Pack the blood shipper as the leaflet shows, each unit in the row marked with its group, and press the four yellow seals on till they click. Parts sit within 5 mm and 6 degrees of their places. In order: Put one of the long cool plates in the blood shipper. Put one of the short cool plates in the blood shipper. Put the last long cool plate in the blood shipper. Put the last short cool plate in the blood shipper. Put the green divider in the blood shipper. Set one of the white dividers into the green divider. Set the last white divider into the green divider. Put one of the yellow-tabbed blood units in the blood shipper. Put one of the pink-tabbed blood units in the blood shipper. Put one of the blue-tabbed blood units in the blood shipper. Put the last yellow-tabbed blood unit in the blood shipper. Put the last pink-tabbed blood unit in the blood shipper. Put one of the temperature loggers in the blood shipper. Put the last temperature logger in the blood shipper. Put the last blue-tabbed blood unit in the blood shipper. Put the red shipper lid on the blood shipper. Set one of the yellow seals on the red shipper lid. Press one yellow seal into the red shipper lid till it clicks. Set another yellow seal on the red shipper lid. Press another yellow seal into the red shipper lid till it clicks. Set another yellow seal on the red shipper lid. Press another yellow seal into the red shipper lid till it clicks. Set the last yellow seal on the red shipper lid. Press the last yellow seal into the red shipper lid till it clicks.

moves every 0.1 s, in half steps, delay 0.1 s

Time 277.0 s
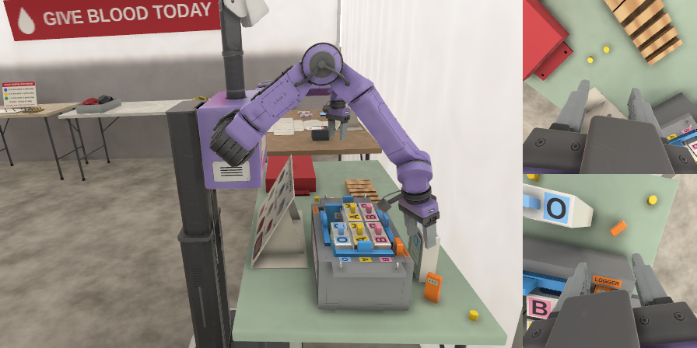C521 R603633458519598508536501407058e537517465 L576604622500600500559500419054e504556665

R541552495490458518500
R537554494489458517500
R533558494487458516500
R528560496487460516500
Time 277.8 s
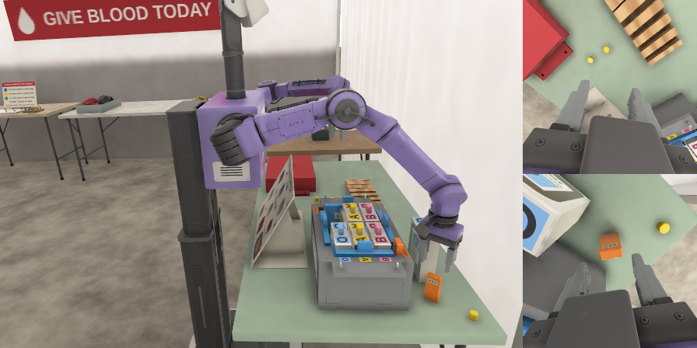C521 R612651456500600500569500428058e548541467 L576604622500600500559500419054e504556665

hold
hold
R501522498
R501542498499498502500
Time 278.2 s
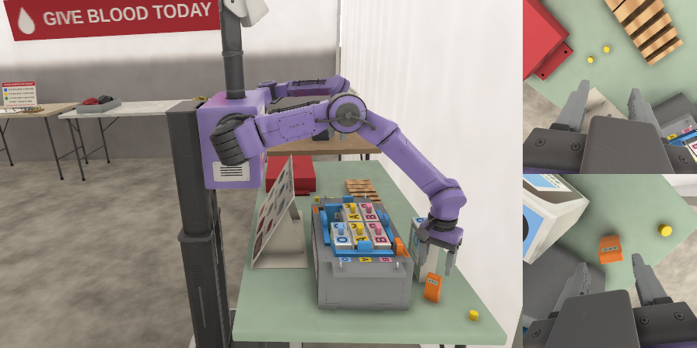C521 R612653456500600500570500428058e549544467 L576604622500600500559500419054e504556665

R499554497e510548506
R501548498
R500532500
R500516500
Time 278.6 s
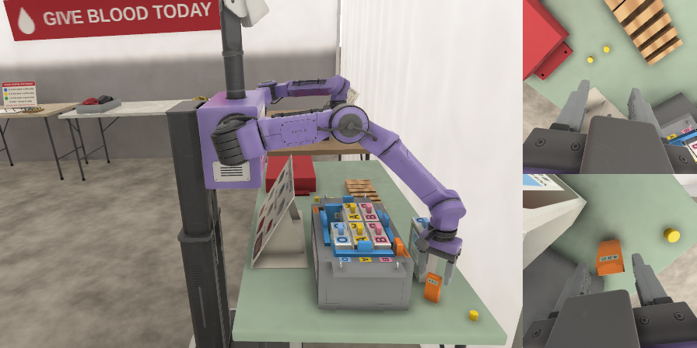C521 R613662456499600500570501429058e551552467 L576604622500600500559500419054e504556665

hold
hold
hold
R500500500500500500460
R500502500500500500460
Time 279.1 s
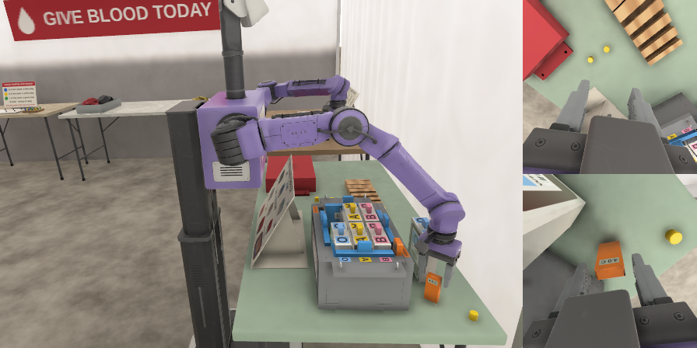C521 R613663456500600500570500429058e551552467 L576604622500600500559500419054e504556665

R500502500500500500460
R498502499500500500490
R498502499500500500490
R498502499500500500490
hold
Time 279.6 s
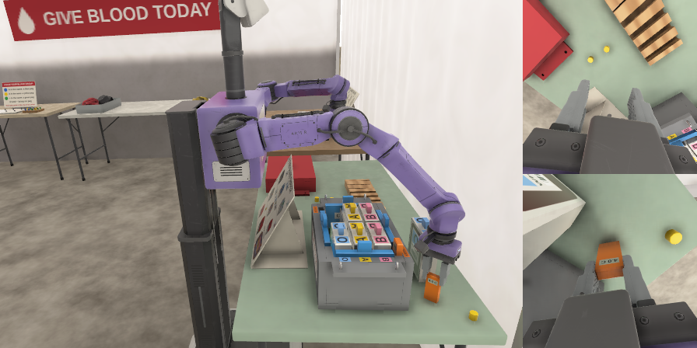C521 R613663456500600500570500429035e551552467 L576604622500600500559500419054e504556665

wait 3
R500490500
R500474500
R502448501
R500422500
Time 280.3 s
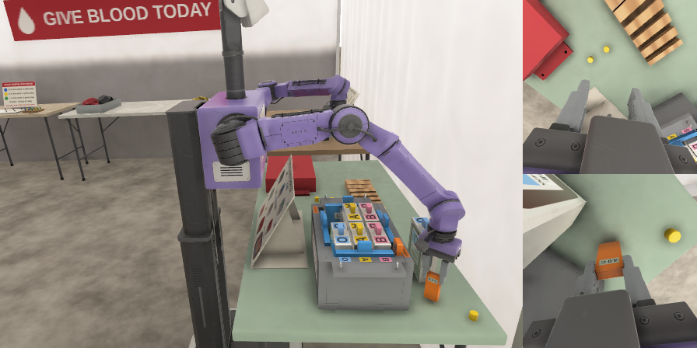C521 R613660456500600500570500429035e551551467 L576604622500600500559500419054e504556665

R498398499
R498378499
R500368500
R500364500
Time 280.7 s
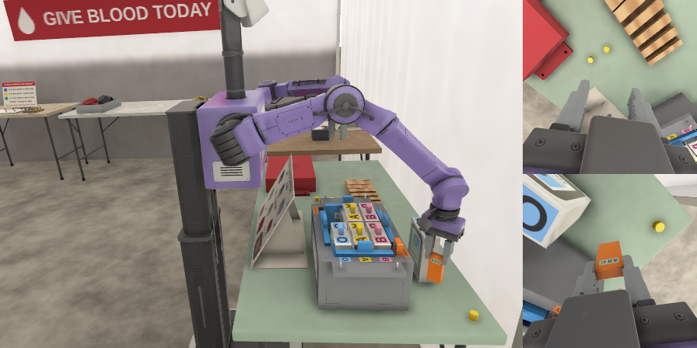C521 R613640456500600500570500429035e546534468 L576604622500600500559500419054e504556665

R500368500
R498374499500502500500
R494390504
R486408512500506500500
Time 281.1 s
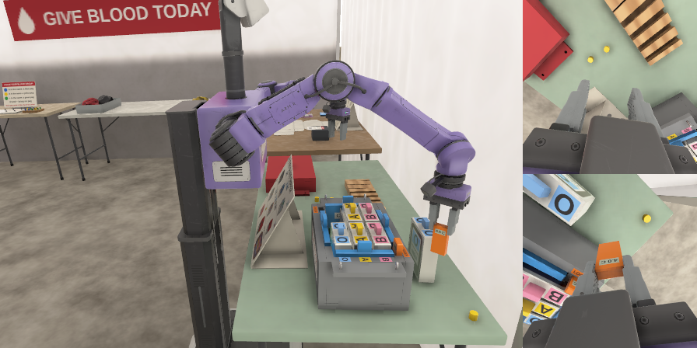C521 R612618456500600500570499429035e540522468 L576604622500600500559500419054e504556665

R471430529499512502500e464450529
R454446548499518502500e456446543
R433462567500524500500e446440558
R418472583500528500500
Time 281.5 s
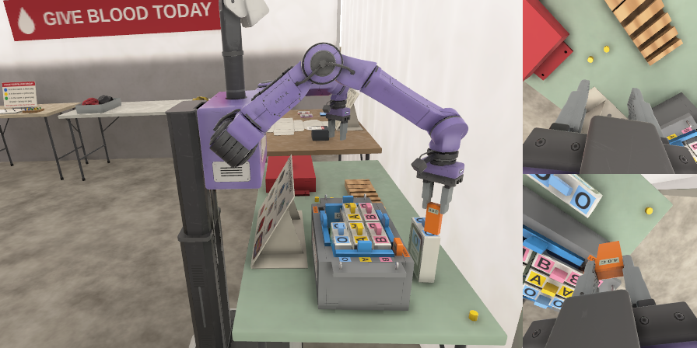C521 R607608462500600499565499424035e535515472 L576604622500600500559500419054e504556665

R408484592502532501500e432444559
R404492596501534503500e433450548
R404498596501534503500e434454529
R404502596501532503500e436458514
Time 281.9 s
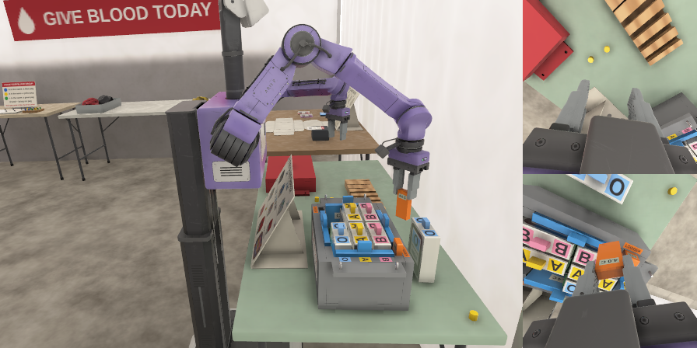C521 R592605477500600500549499413035e524505482 L576604622500600500559500419054e504556665

R404502596502532501500e438462503
R403502598502532501500e442466498
R403502598502532501500e448470496
R403502598502532501500e452476495
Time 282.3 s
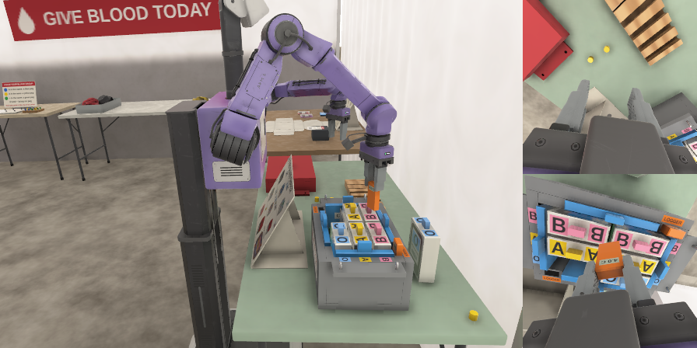C521 R576606494500600500531500405035e513498485 L576604622500600500559500419054e504556665

R405502599502532501500e458480496
R405504599502534501500e465486496
R406510597502532501500e474490500
R409518594502532501500e485496505
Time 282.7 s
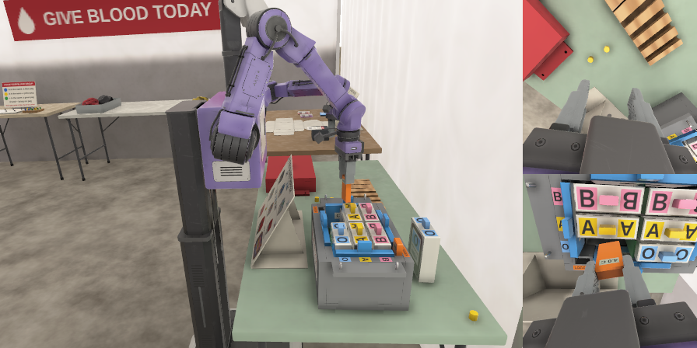C521 R559606511500600500512500401035e504494485 L576604622500600500559500419054e504556665

R421526582502528501500e501502509
R437534567502524501500e514508512
R457546545502516501500e531516513
R476554527502510501500e540520514
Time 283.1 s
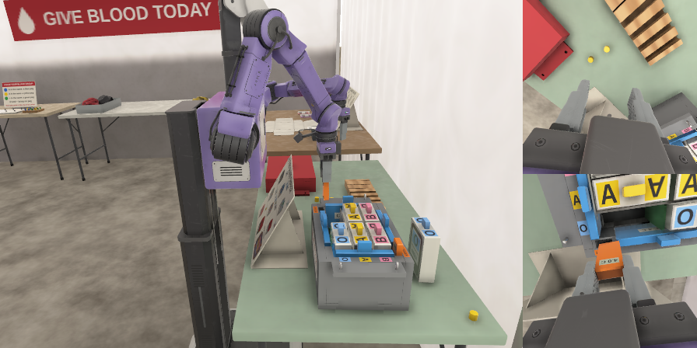C521 R546611524500600499496499400035e503494487 L576604622500600500559500419054e504556665

R488540512e533516509
R496522505e517508505
Re504502500
hold
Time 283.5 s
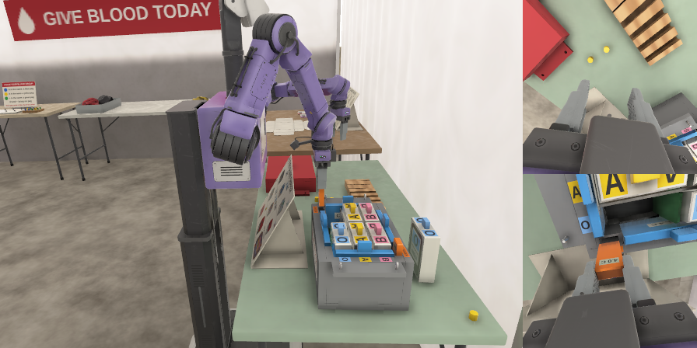C521 R544618526500600500493500400035e508496489 L576604622500600500559500419054e504556665

hold
hold
Re517504481
Re533508462
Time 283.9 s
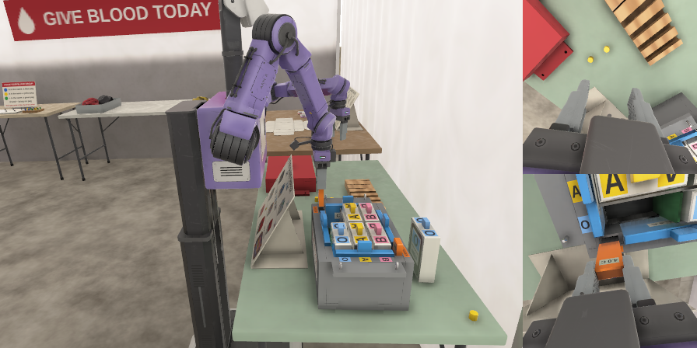C521 R544618526500600500493500400035e508497488 L576604622500600500559500419054e504556665

Re546514446
Re551518441
Re552524437
R502506501500502500500e553528444
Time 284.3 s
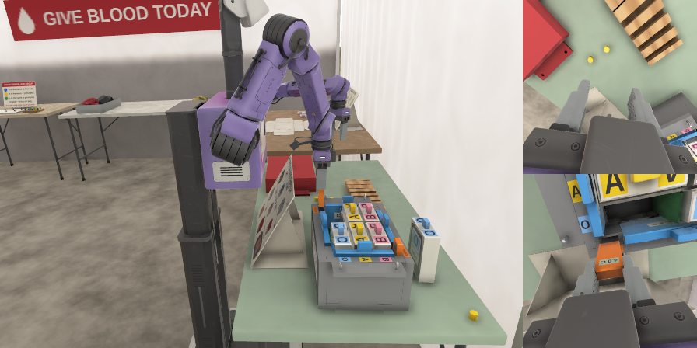C521 R544618526500600500493500400035e515498481 L576604622500600500559500419054e504556665

R502522501e548532468
R504536502e538528496
R502544501
R500548500
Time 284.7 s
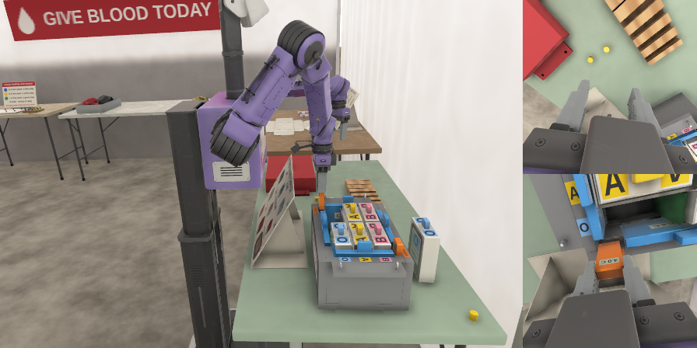C521 R545623527500600500492500400035e524504475 L576604622500600500559500419054e504556665

R498556499
R498560499
R500554500
R500540500
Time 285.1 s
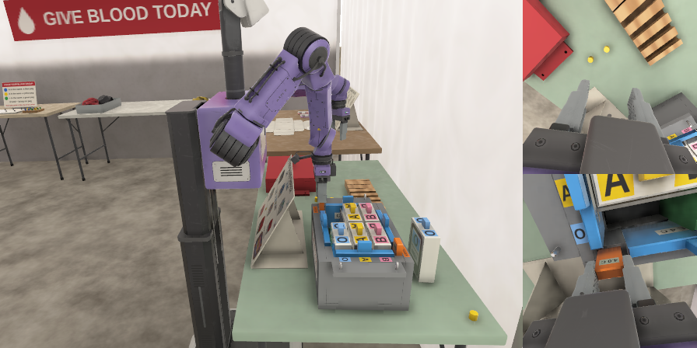C521 R545631527500600500492500400035e527507480 L576604622500600500559500419054e504556665

R500522500
hold
hold
hold
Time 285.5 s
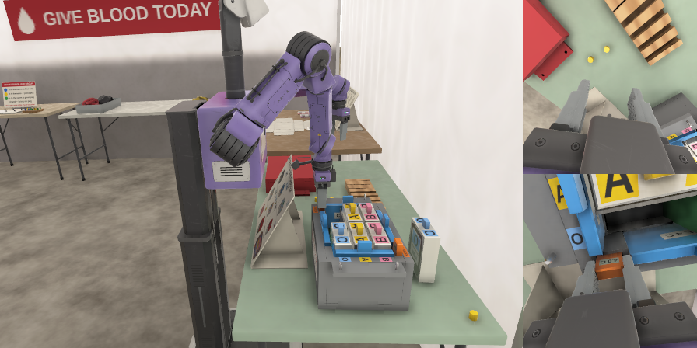C521 R545635527500600500492500400035e529510484 L576604622500600500559500419054e504556665

hold
R500502500499500502523
hold
hold
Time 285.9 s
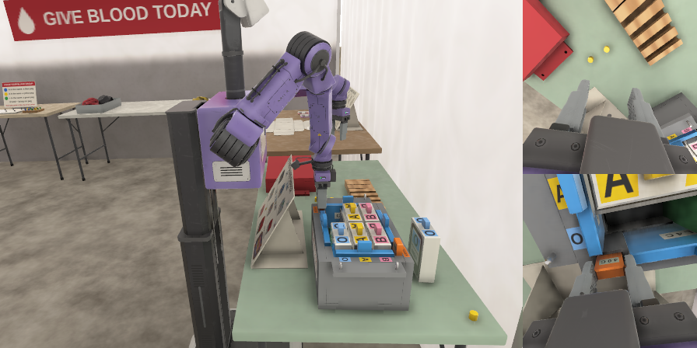C521 R545635527500600500492500400055e529510484 L576604622500600500559500419054e504556665

hold
R500490500
R500466500
R503442497500498500500e484476454
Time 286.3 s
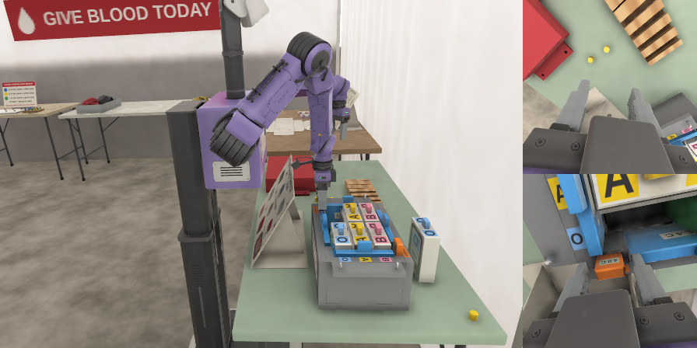C521 R545634527499600500492500400058e528509483 L576604622500600500559500419054e504556665

R514430493500490500500
R528434486500480500500
R549450475500468500500
R563464468500460500500
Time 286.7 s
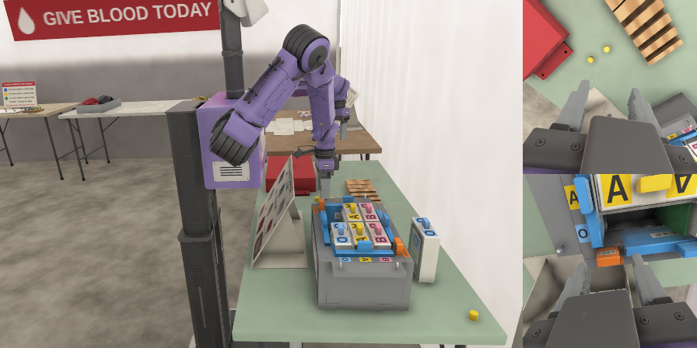C521 R547623525500600500500500400058e526506475 L576604622500600500559500419054e504556665

R574478463500456500500
R577488461500454500478e529536436
R580494459500454500500e531542441
R578498459498454499500e529544447
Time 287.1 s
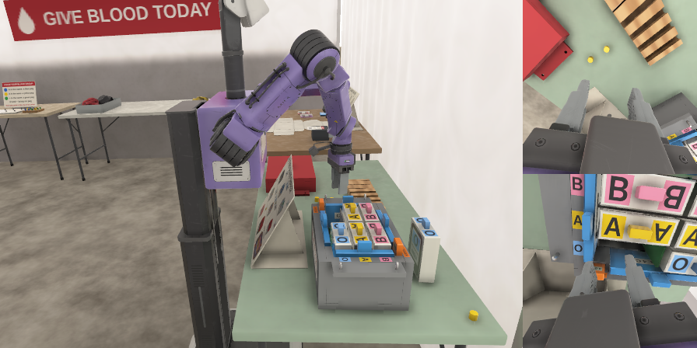C521 R560619519499600500526501403036e530510463 L576604622500600500559500419054e504556665

R580502459498452499500
R579504461499452497500
R579504461501452498500
R579504461501454498500
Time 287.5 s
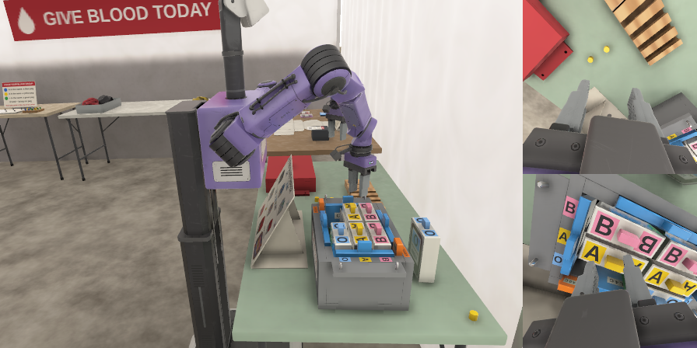C521 R575620511500600500555500417036e535519453 L576604622500600500559500419054e504556665

R577504461500454500500
R579506461498454499500e521548476
R579506461498452499500e522552479
R579506461501452498500
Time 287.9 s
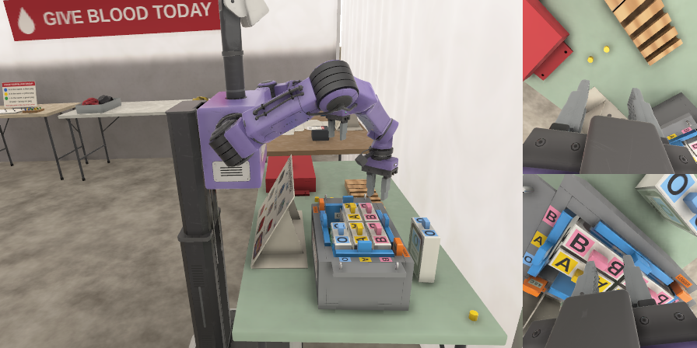C521 R589621504500600500576500435036e539528449 L576604622500600500559500419054e504556665

R579506461501452498500
R577506461500454500500
R577508461500454500500
R577510461500454500500
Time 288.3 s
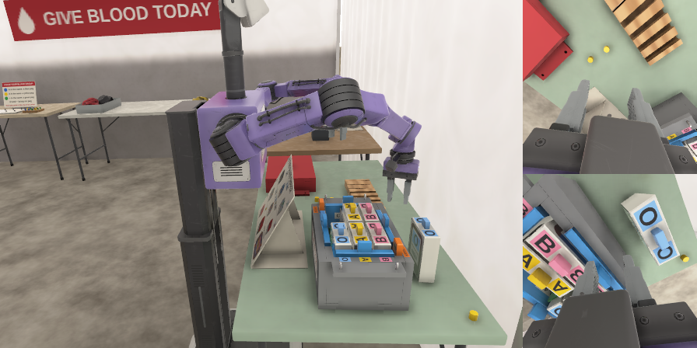C521 R602622498499600500591501459036e543536448 L576604622500600500559500419054e504556665

R579514461501452498500
R573518465499456497500
R560528471499462497500e521554517
R543530479499472497500
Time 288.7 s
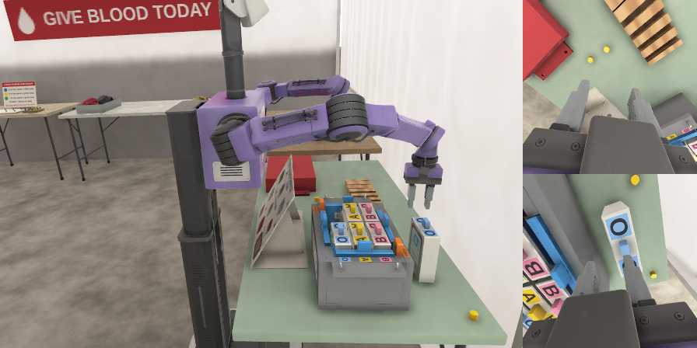C521 R614624492499600500598501482036e545543449 L576604622500600500559500419054e504556665

R524522488
hold
hold
R497500501500500500500
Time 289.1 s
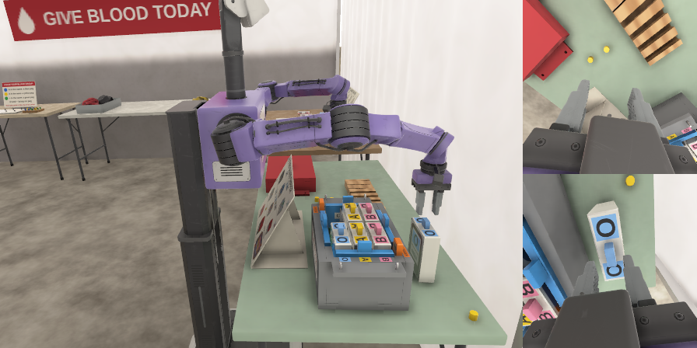C521 R618628490500600500600500491036e547549451 L576604622500600500559500419054e504556665

hold
R500500500
hold
hold
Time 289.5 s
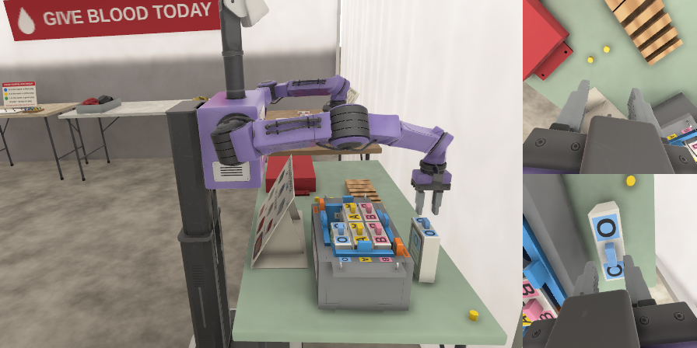C521 R618628490500600500600500491036e547549451 L576604622500600500559500419054e504556665

R502522501
R503544499
R503558499
R503552499
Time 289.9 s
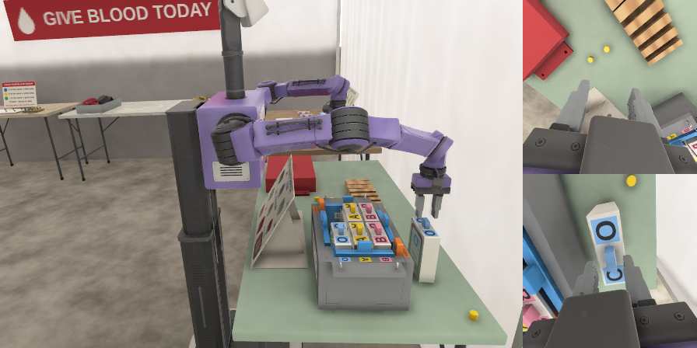C521 R618632490500600500600500491036e548550452 L576604622500600500559500419054e504556665

R500536500
R500518500501500498500
hold
hold
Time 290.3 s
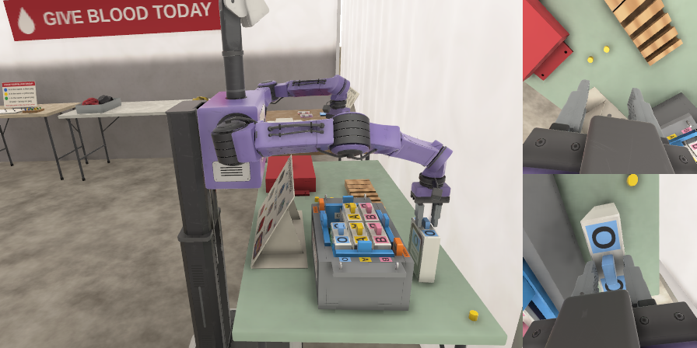C521 R618638490500600500600500491036e549554453 L576604622500600500559500419054e504556665

hold
R500500500500500500464
hold
R500500500
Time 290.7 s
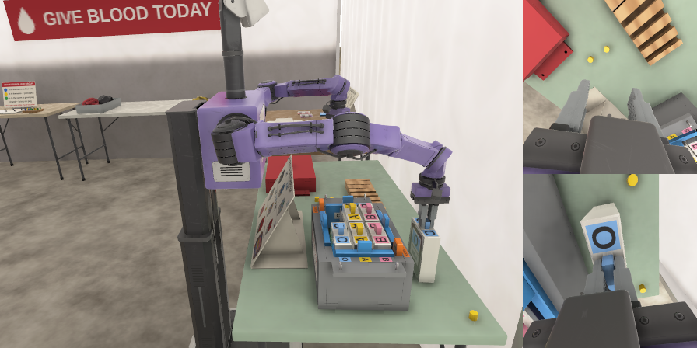C521 R618638490500600500600500491014e549554453 L576604622500600500559500419054e504556665

hold
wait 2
R500488500
R500474500
R500446500
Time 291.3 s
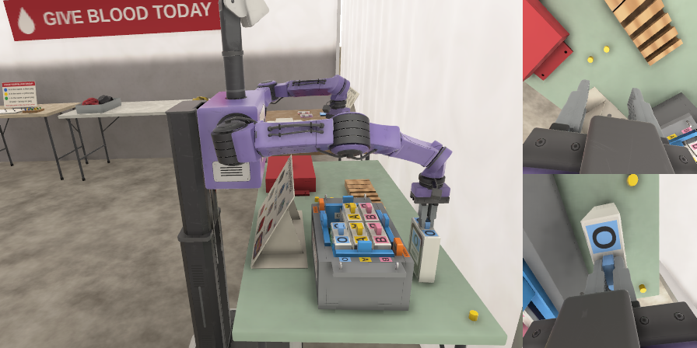C521 R618638490500600500600500491014e549554453 L576604622500600500559500419054e504556665

R499418502e492464488
R499388502
R497372501
R500362500
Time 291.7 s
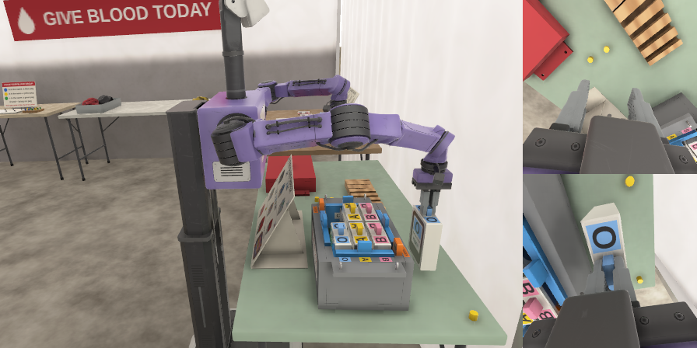C521 R618624490500600500600500491014e547548452 L576604622500600500559500419054e504556665

R500360500
R500362500e484448502
R499368502
R495386502
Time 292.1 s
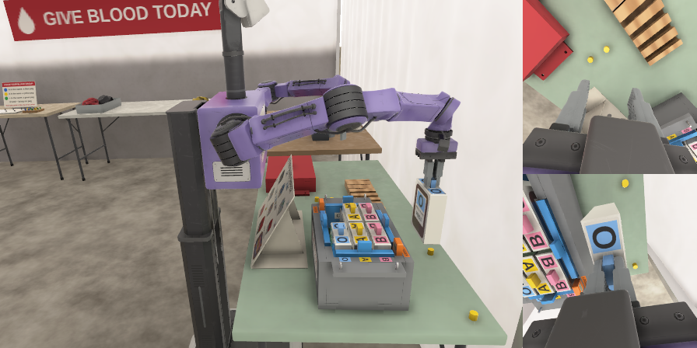C521 R618601490499600500600501491014e545538451 L576604622500600500559500419054e504556665

R485404505
R465424511
R440438519
R411454526e458452455
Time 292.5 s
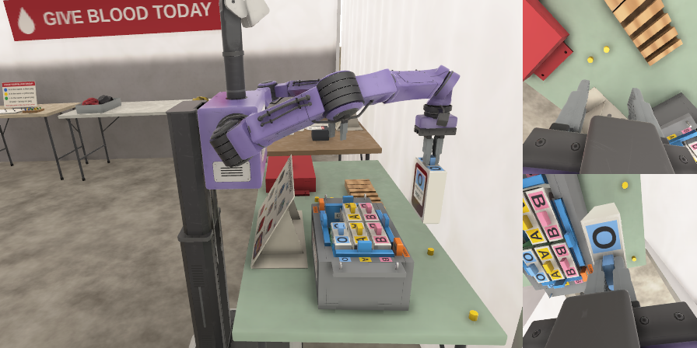C521 R615586491500600500600500491014e542531451 L576604622500600500559500419054e504556665

R388466534
R374478538
R369486539
R369492539500498500500e450466460
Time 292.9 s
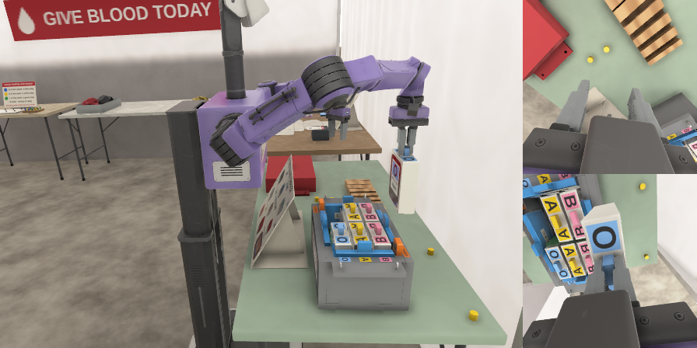C521 R594581497501600500600499491014e531520442 L576604622500600500559500419054e504556665

R368494541e454472466
R368498541
R368500541
R374504538499498502500
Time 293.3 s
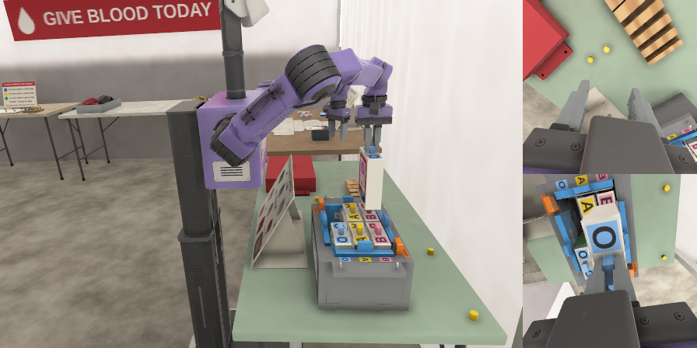C521 R575581504501600500600499492014e525517437 L576604622500600500559500419054e504556665

R384508534e471480492
R409518527e483490495
R436526519e493498497
R466522510
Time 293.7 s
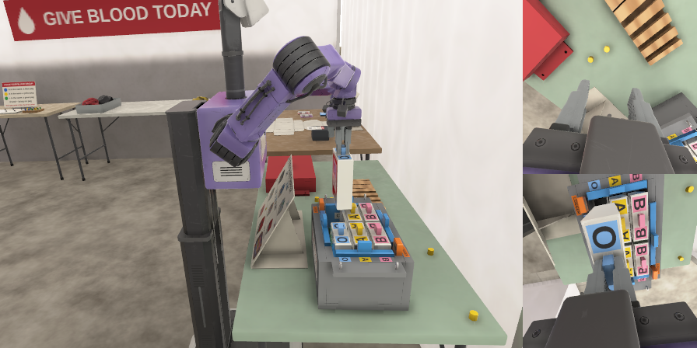C521 R555584510501600500600499493014e519513435 L576604622500600500559500419054e504556665

R485510505
hold
hold
R497496501
hold
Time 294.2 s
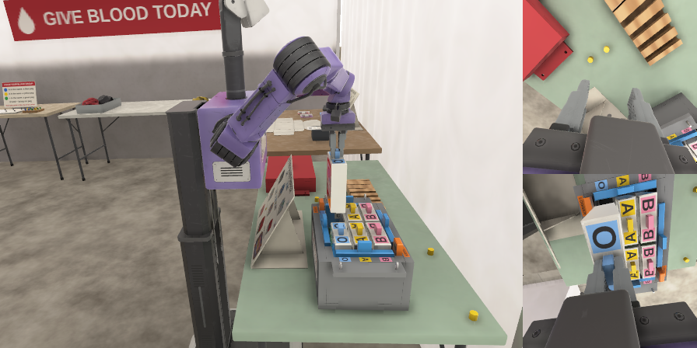C521 R553586510500600500600500493014e519513436 L576604622500600500559500419054e504556665

hold
R500516500502500501500
R500534500
R498548499
R498546499
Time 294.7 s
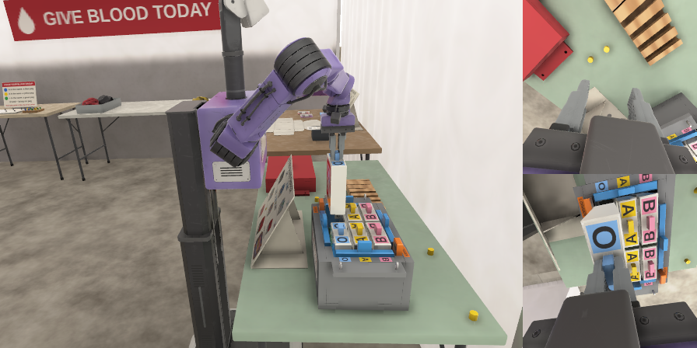C521 R553588510500600501600500493014e520514435 L576604622500600500559500419054e504556665

R498542499
R498540499
R498546499
R498554499e526522504
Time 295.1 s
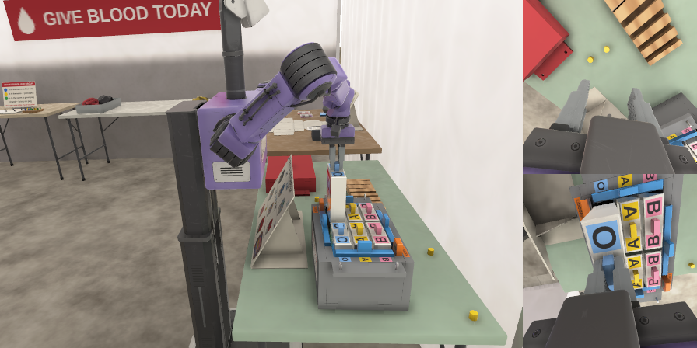C521 R553598510500600501600500493014e524516436 L576604622500600500559500419054e504556665

R498568499
R500576500
R498576499
R497568501
